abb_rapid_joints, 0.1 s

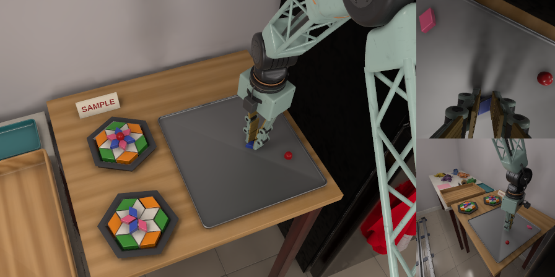R joints 9 44 104 0 32 63, 794 -118 34, 0 0 -100, -95 -31 0, 18. Torso joints 149. Camera 184 319 1026, 53 -25 -81, -38 -92 4
MoveAbsJ [8.8,44.5,103.8,0.0,31.7,63.1], vmax, fine, tool0;
g_MoveTo 18.0;
Set_torso [148.9];

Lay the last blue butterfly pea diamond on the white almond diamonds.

g_MoveTo 15.8;
